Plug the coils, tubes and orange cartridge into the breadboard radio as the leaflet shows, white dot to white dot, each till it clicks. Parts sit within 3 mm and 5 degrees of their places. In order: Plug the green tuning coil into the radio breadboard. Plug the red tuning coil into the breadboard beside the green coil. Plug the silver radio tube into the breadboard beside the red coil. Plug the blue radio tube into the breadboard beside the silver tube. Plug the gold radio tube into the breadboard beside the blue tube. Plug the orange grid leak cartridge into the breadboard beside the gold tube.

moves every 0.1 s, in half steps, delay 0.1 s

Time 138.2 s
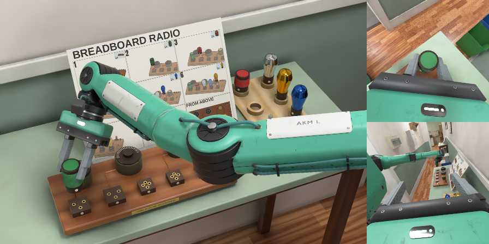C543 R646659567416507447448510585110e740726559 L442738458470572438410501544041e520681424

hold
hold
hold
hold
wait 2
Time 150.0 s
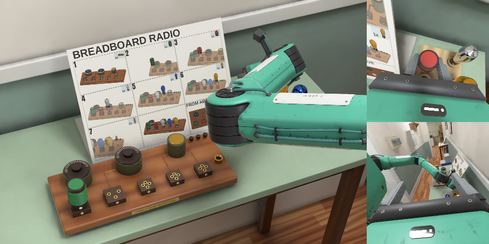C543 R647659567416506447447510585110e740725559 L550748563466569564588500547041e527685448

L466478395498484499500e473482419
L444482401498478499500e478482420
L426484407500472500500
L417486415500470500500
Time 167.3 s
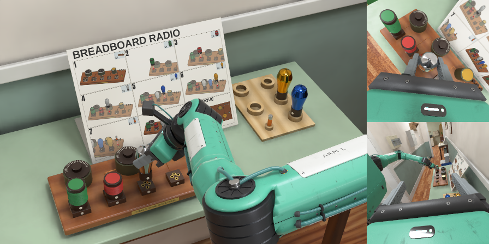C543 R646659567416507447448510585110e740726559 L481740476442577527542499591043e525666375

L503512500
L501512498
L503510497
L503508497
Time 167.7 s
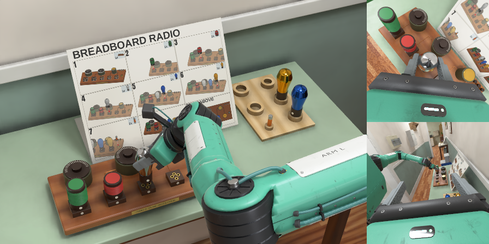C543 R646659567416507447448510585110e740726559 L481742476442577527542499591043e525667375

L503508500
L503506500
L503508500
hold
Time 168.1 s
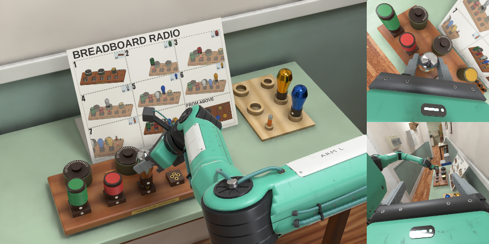C543 R646659567416507447448510585110e740726559 L481745476442577527542499591043e525667376

hold
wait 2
L501506498
L501516498
L503522500
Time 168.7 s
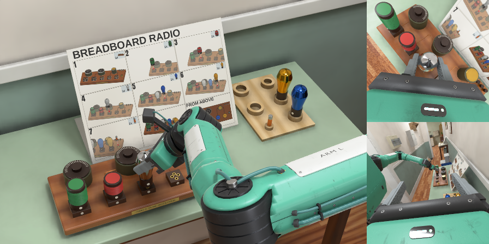C543 R646659567416507447448510585110e740726559 L481746476442577527542499591043e525668376

L504524498
L503526500
hold
hold
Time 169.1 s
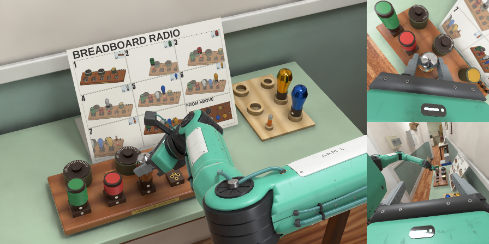C543 R647659567416506447447510585110e740726559 L481747476441576527542500591043e525668377

L503512500
L503502500
L503496500
L503494500
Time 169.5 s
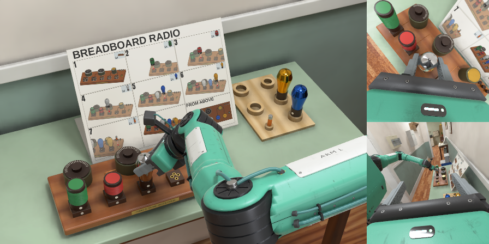C543 R646659567416507447447510585110e740726559 L481747476442577527542500591043e525668376

L503492500
hold
hold
L502492501500500500525
hold
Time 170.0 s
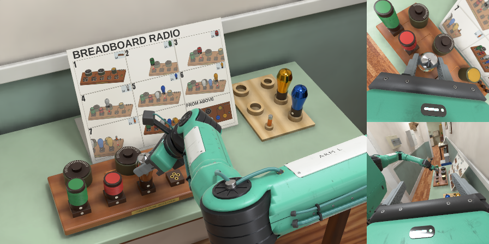C543 R646659567416507447448510585110e740726559 L481747476442577527542499591043e525668376

hold
hold
hold
hold
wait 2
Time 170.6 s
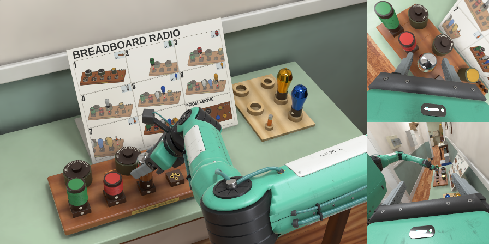C543 R646659567416507447448510585110e740726559 L481746476442577527542499591068e525668376

L503500497
hold
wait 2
L507478498
L511456496
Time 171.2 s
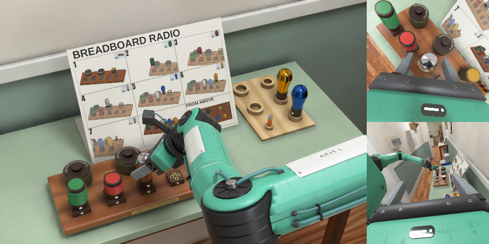C543 R646659567416507447448510585110e740726559 L481746476442577527542499591068e525668376

L520432501499504502500
L532426511499506502500e502478488
L559448532500514500500e496486505
L581478556502522501500
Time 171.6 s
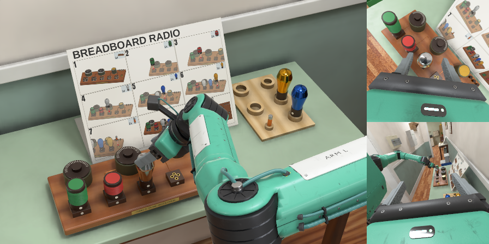C543 R646659567416507447447510585110e740726559 L485735477443577528544500590068e526664373

L592500567502526501500
L592504567500526500500
L595506567500526500500
L596504565502526501500e483514556
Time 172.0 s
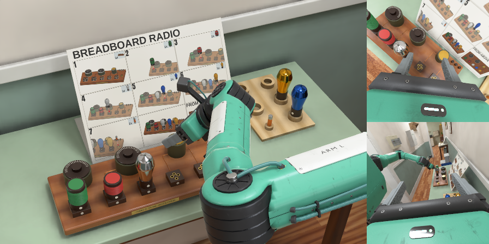C543 R646659567416507447448510585110e740726559 L502733489448577538558500581068e524666379

L596504565502526501500
L593504566502526501500
L595506564502526501500
L596504565502528501500
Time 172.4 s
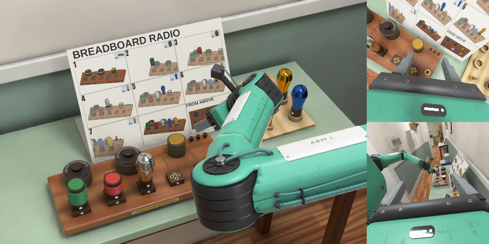C543 R647659567416507447447510585110e740726559 L522734503455576547572500569068e520670391

L596504565502528501500e492522576
L596504565500526500500e494520583
L595504564502526501500e499522584
L595506564502526501500e502522584
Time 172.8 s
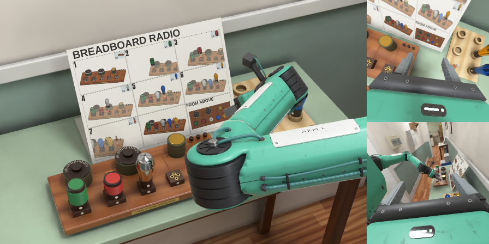C543 R647659567416507447448510585110e740725559 L541735517465575555584500554068e519675406

L595506564502526501500e505520586
L596502565501526498500e509518587
L598504564501526498500e513516588
L594504561502526501500
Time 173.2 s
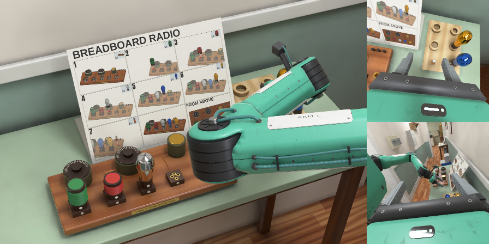C543 R647659567416507447448510585110e740726559 L561737531475575562593500537068e520679424

L588504556502524501500
L576502549503522500500
L556502535501516498500e515504551
L536502522500510500500
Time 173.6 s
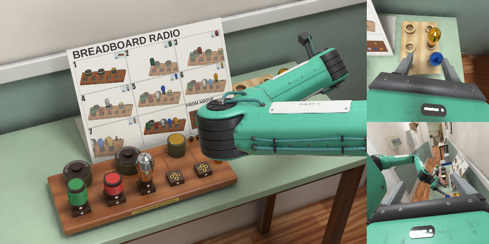C543 R647659567416507447447510585110e740726559 L579738543486574566598500520068e524683440

L520498511500506500500
hold
hold
hold
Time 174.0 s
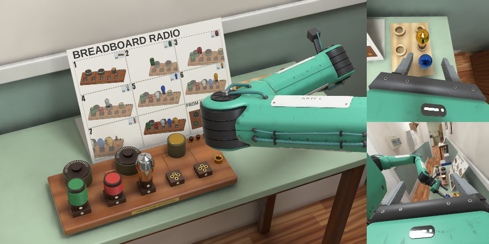C543 R647659567416506447447510585110e740726559 L585738547490574566599500515068e525683445

hold
hold
L498500496
hold
hold
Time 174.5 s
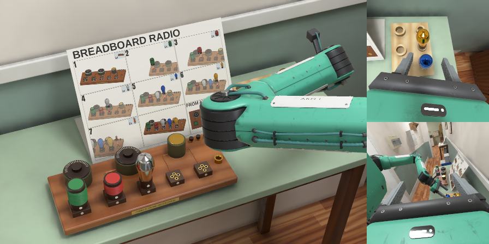C543 R647659567416507447448510585110e740726559 L584738547490574566599500515068e525683445

hold
L499512502
L499526504
L498540506
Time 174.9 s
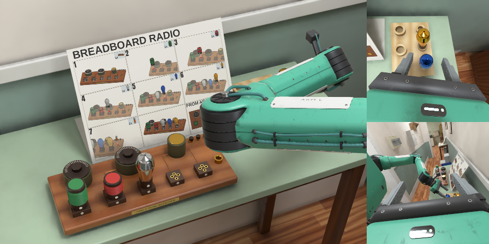C543 R647659567416507447448510585110e740726559 L584740547490574566599500515068e525684445

L499544507
L499542504
L499532504e506514505
L500524503e506508508
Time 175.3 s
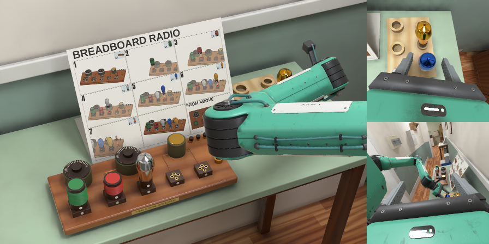C543 R647659567416507447448510585110e740726559 L584749549490574566599500515068e527689445

L502514501
L500506500
hold
hold
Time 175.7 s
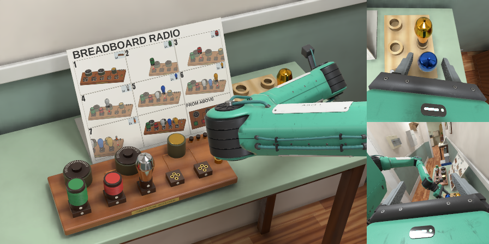C543 R647659567416507447448510585110e740726559 L584752549490574566599500515068e528690446

L500498497501500498463
hold
L501498496500500500500
hold
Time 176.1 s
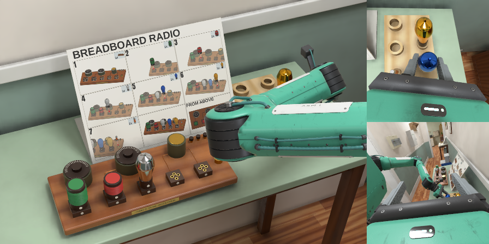C543 R647659567416507447447510585110e740726559 L583752549490574567599499515043e528691446

L501498498
hold
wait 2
L500484497
L500466497
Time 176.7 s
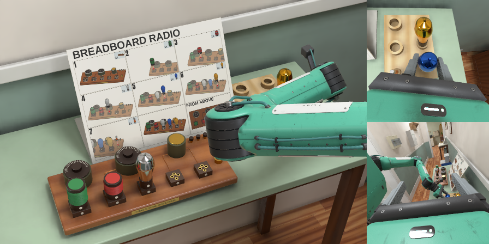C543 R647659567416507447447510585110e740726559 L584752549490574566599500515043e528691446

L500440497
L495426493500498500500e486456501
L466434472500486500500e479458478
L432454447500472500500e476474447
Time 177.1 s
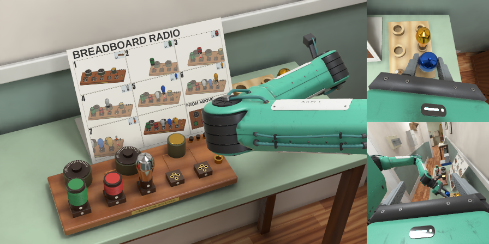C543 R647659567416506447447510585110e740726559 L583741549490574566599500516043e526685446

L409476431500464500500e477488427
L403490426500462500500e479490421
L403498426500462500500e485494423
L404500427499462502500e487492425
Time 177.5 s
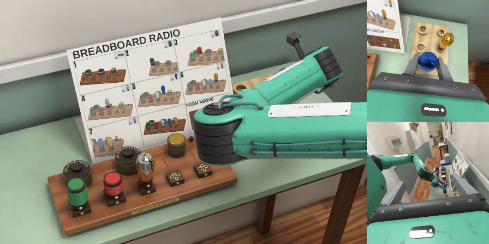C543 R647659567416507447447510585110e740726559 L567735537475574562593499538043e521681432

L407500427499462502500e490488430
L406500426500462500500
L405500423500462500500
L407500424500462500500
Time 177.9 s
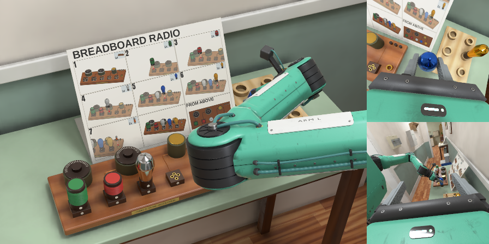C543 R647659567416507447448510585110e740726559 L546736522459575553579500561043e519679416

L407500424499462502500e500480440
L407500424499462502500
L407498424500462500500
L407500424500462500500
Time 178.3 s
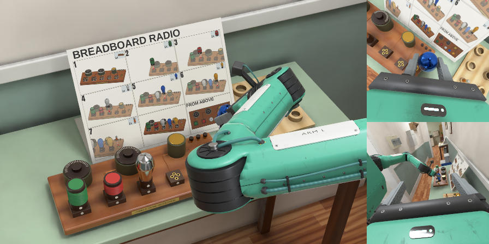C543 R647659567416507447448510585110e740726559 L527736506446575539559500580043e519675401

L410500424500462500500
L414500428499464502500e506484461
L425504437499468502500e504484473
L439508448500474500500
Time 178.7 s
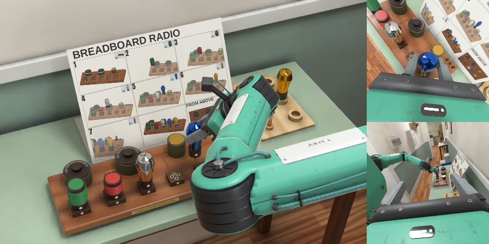C543 R646659567416507447448510585110e740726559 L508736491438575524536500593043e521672390

L461514466500482500500
L480516481
L494510492499496502500
hold
